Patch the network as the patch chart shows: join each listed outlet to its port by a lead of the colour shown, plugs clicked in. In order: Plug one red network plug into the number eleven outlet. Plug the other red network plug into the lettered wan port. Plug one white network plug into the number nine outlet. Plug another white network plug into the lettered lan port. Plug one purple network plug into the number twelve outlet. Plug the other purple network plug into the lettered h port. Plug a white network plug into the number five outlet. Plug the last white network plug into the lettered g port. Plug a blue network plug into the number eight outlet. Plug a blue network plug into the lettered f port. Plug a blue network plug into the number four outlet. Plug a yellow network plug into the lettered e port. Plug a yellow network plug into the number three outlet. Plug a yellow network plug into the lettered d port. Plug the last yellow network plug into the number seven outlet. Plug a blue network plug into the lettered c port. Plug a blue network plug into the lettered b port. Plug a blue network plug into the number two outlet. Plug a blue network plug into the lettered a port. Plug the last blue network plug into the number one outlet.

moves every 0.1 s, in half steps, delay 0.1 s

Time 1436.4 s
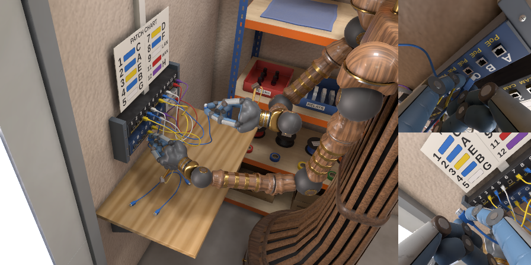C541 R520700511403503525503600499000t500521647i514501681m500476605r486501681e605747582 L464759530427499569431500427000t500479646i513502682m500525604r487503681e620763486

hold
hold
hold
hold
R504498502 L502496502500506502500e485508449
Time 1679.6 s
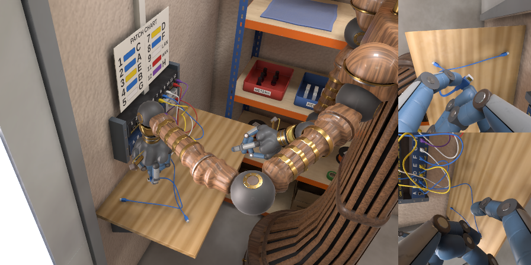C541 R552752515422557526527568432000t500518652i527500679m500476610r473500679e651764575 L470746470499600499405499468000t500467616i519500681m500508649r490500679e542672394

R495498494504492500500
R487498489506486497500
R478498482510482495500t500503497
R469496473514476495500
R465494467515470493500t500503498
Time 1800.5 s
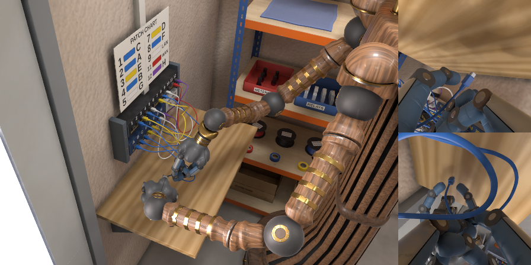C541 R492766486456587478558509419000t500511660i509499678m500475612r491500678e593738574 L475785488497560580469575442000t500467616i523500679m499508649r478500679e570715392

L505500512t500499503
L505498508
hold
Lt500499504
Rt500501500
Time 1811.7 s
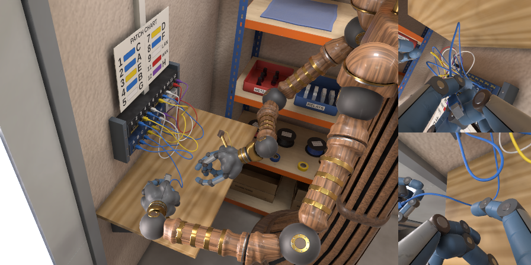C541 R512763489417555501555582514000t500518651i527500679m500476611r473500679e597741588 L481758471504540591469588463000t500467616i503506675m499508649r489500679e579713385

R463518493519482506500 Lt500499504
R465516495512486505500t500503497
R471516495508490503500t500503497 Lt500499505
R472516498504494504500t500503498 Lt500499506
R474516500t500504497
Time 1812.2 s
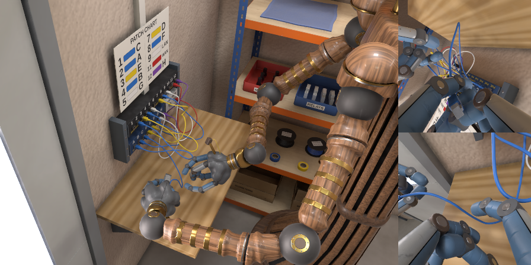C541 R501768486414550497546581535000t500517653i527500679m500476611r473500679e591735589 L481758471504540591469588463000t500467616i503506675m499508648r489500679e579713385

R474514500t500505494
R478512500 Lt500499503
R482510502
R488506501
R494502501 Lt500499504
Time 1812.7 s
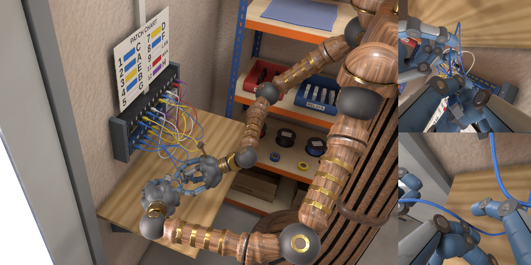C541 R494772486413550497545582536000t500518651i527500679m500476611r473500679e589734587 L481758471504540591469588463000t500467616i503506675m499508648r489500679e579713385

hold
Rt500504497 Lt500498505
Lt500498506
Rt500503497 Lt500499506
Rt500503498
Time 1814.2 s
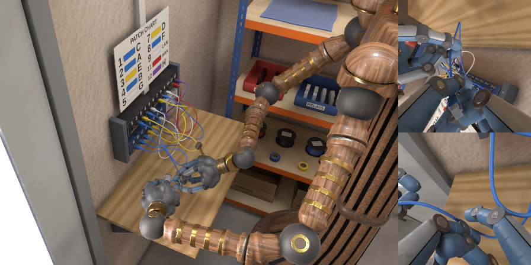C541 R492773486413550496545582536000t500518651i511500679m500476611r488500679e589733587 L481758471504540591469588463000t500467616i503506675m500508648r489500679e579713385

Rt500504497i498500499
Rt500503498
Rt500503498 Lt500499504
Rt500504497 Lt500499505
Rt500496504
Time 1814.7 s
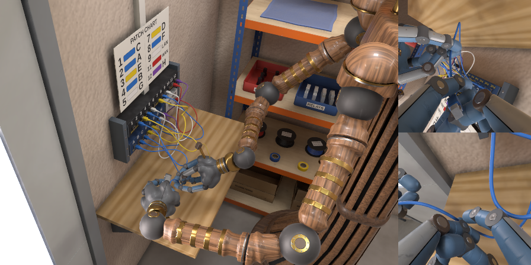C541 R492773486413550496545582536000t500517653i509500678m500476611r491500678e589733587 L481758471504540591469588463000t500467616i503506675m500508648r489500679e579713385

Lt500499506
hold
hold
Rt500501500 Lt500499503
Rt500501500
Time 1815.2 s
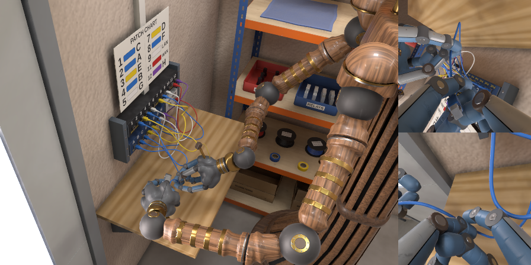C541 R492773486413550496545582536000t500512658i509500678m500475612r491500678e589733587 L481758471504540591469588463000t500467617i503506675m500507648r489500679e579713385

hold
Rt500500501 Lt500499504
Lt500499505
Rt500500501
Rt500500501 Lt500499506
Rt500500501
Rt500499502
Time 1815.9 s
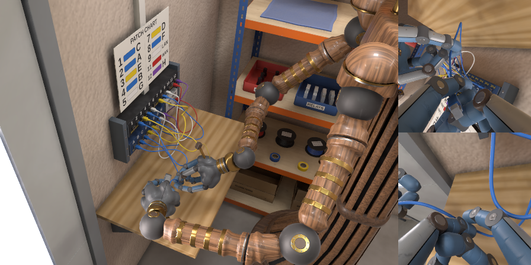C541 R492773486413550496545582536000t500511660i509500678m500475612r491500678e589733587 L481758471504540591469588463000t500466616i503506675m500508648r489500679e579713385

Rt500500501 Lt500499503
Rt500502497 Lt500500503m500509492
hold
Lt500499504
Rt500502498 Lm501509492
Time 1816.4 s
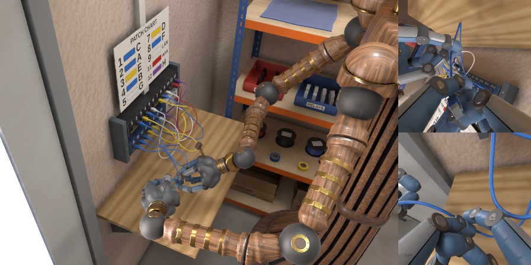C541 R492773486413550496545582536000t500511660i509500678m500475612r491500678e589733587 L481758471504540591469588463000t500467616i503506675m499508648r488500679e579713385

Lt500499505
Lt500499506
Li508496502r492500501
Rt500501500 Li508494502
Lt500499504r492500501
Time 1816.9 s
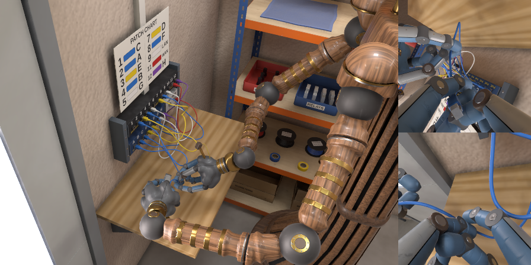C541 R492773486413550496545582536000t500512659i509500678m500475612r491500678e589733587 L481758471504540591469588463000t500467616i504506675m500508648r488500679e579713385

Lt500499503i508497501r492500500
Rt500500501 Li508499501r492500500
Li508499501r492500500
Rt500500501 Lt500499505i508500501r492500500
Rt500500501 Li508500500r495500499
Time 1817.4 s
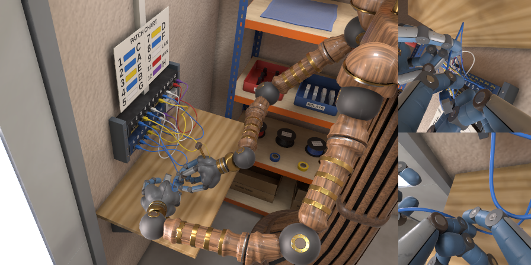C541 R492773486413550496545582536000t500511661i509500678m500475612r491500678e589733587 L481758471504540591469588463000t500467616i516500677m500508648r475500680e579713385

Li509500501
Rt500502497 Lt500499506i510500502
hold
Lt500499503
R502498502
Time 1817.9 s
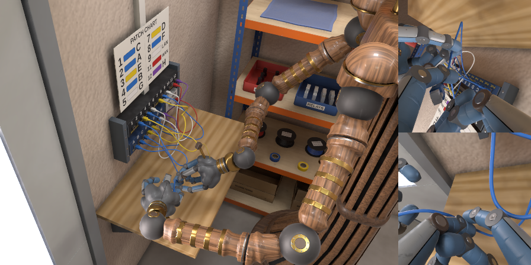C541 R492773486413550496545582536000t500511660i509500678m500475612r491500678e589733587 L481758471504540591469588463000t500467617i528500678m500508649r470500679e579713385

Rt500502498
Lt500499504
Rt500501499
Lt500499505
Lt500499506
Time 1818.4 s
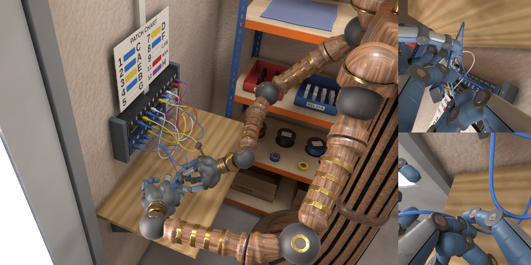C541 R492773486413550496545582536000t500512659i509500678m500475612r491500678e589733587 L481758471504540591469588463000t500467616i530500679m500508648r470500679e579713385

Rt500501501
Rt500500501
Rt500500501 L502496500t500499503
Rt500500501 L502494498
Rt500500502 L504492496
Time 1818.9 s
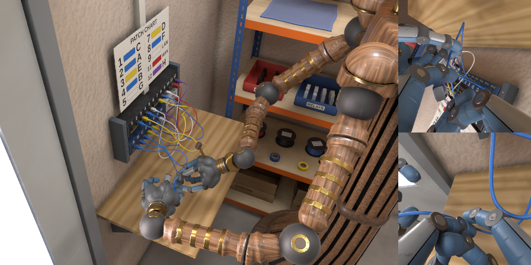C541 R492773486413550496545582536000t500511661i509500678m500475612r491500678e589733587 L481758471504540591469588463000t500467617i530500679m500508648r470500679e579713385

Rt500500501 L503492490t500499504
Rt500502497 L503490486
L502486482t500499505
Rt500503496 L502484480t500499506
L502486480
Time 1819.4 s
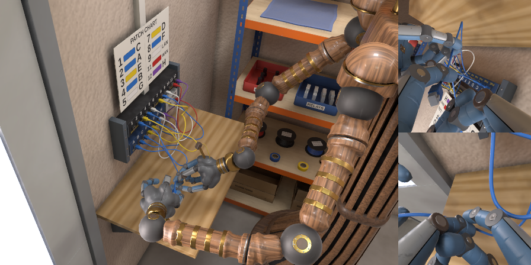C541 R492773486413550496545582536000t500511661i509500678m500475612r491500678e589733587 L481756467504540591469588463000t500467616i530501679m500508648r470500679e580712384

L502486480
Rt500501499 L500484476t500499503
L502484472
L501484468
Rt500501500 L501486464t500499504
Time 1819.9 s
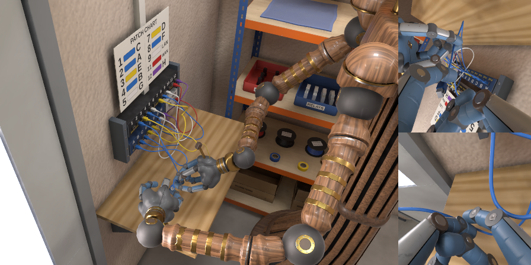C541 R492773486413550496545582536000t500512659i509500678m500475612r491500678e589733587 L480753460504540591469588463000t500467616i530500679m500508648r470500679e580709381

L501490464
Rt500500501 L499500468498500502500t500499505
Rt500500501 L496516480t500499506
Rt500500502 L495532490496500504500
Rt500500502 L492548503497500506500
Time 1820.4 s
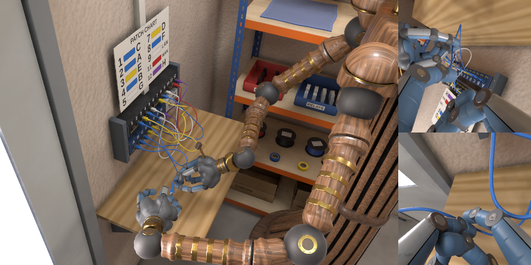C541 R492773486413550496545582536000t500511660i509500678m500475613r491500678e589733587 L479753451504541591468587462000t500467616i530500679m500508648r470500679e580707380

L491558511495500507500t500499503
Rt500502497 L493564517495502507500
L493566517495502508500
Rt500502496 L491568517495500508500t500499504
Rt500502497 L491564517495500508500
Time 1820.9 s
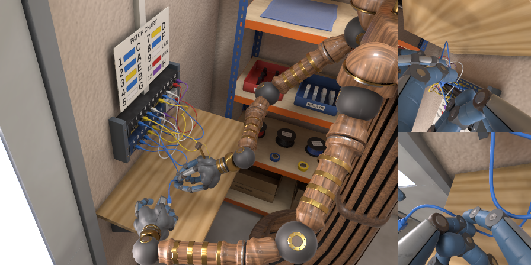C541 R492773486413550496545582536000t500511661i509500678m500475612r491500678e589733587 L476770453503544590462583460000t500467616i530500679m500508648r470500679e576712386

L493556513495500507500t500499505
L495544510496500504500t500499506
L499530508496500504500
Rt500501500 L501518506
Lt500499503
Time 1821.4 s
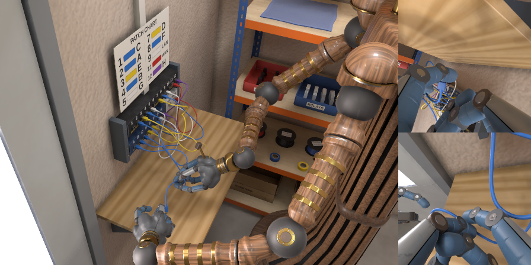C541 R492773486413550496545582536000t500512659i509500678m500475613r491500678e589733587 L474784456501547588457580458000t500467616i530500679m500508648r470500679e572717392

L502500502
Rt500500501
Lt500499504
R502498502500500498500t500499502
R504496502496502496500t500499502 Lt500499505
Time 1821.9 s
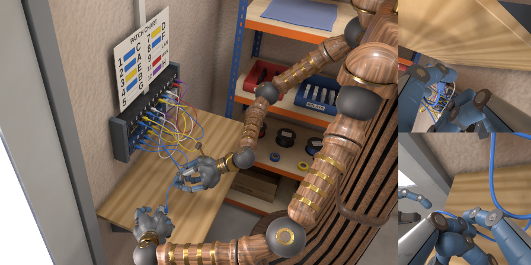C541 R492773486413550496545582536000t500512660i509500678m500475613r491500678e589733587 L473786456500548588457580457000t500467616i530500679m500508648r470500679e572717393

R504492502491504493500t500500501 Lt500499506
R504490502489506487500t500502498
R506488499484508483500t500503496
R508486499480512480500 Lt500499503
R506484501478514478500
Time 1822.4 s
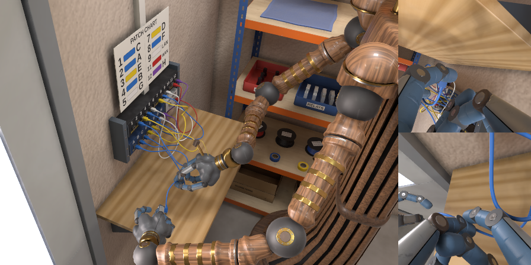C541 R493772486418558495555579527000t500511661i509500678m500475612r491500678e589734586 L473786456500548588457580457000t500467617i530500679m500508648r470500679e572717393

R506484501476512476500
R506484501476514476500 Lt500499504
R504486502476516478500t500501500
R504488500476516478500 Lt500499505
R502490502478518480500 Lt500499506
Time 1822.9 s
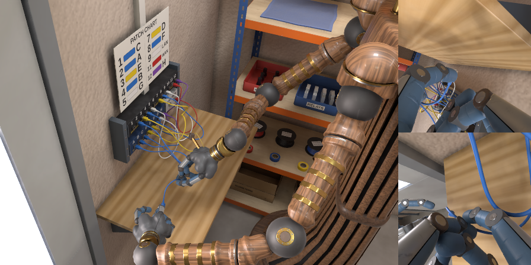C541 R494769486432573491573568501000t500512659i509500678m500475613r491500678e589734585 L473786456500548588457580457000t500467616i530500679m500508648r470500679e572717393

R502492504478520482500t500500501
R502494504478522482500
R500494504478522482500 Lt500499503
R500494502480522482500t500499502
R500494502482524481500
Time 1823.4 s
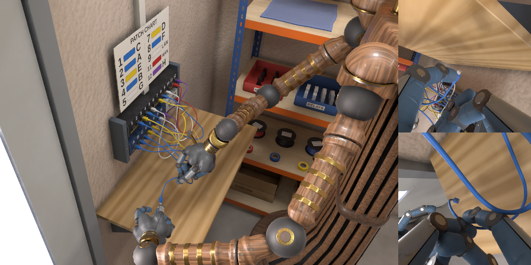C541 R494768486444582486582551472000t500512660i509500678m500475613r491500678e589734582 L473786456500548588457580457000t500467616i530500679m500508648r470500679e572717393

R500494502484526481500 Lt500499504
R498494504484524481500t500502498
R500494502487520485500t500502497 Lt500499505
R500494504489518487500 Lt500499506
R502496504493514491500
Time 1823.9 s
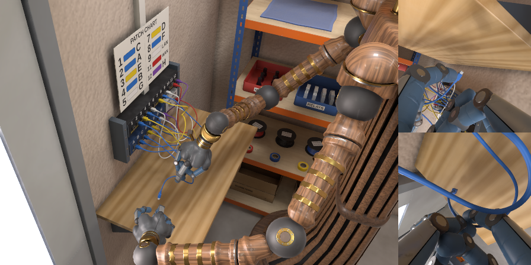C541 R494767486456588484580530448000t500511661i509500678m500475612r491500678e587732577 L473786456500548588457580457000t500467616i530500679m500508648r470500679e572717393

R502496502495508494500
Lt500499503
hold
hold
Rt500501500 Lt500499504
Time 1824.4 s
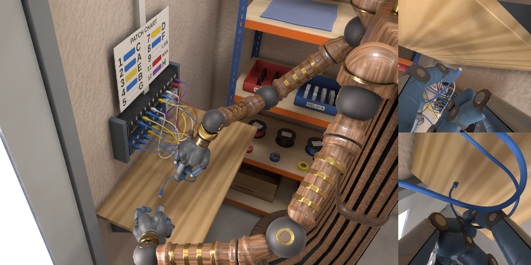C541 R494767486460590483577524441000t500511659i509500678m500475613r491500678e586731576 L473786456500548588457580457000t500467616i530500679m500508648r470500679e572717392

hold
Rt500500501 Lt500499505
Lt500499506i492500500r507500500
Rt500500502
Rt500499502
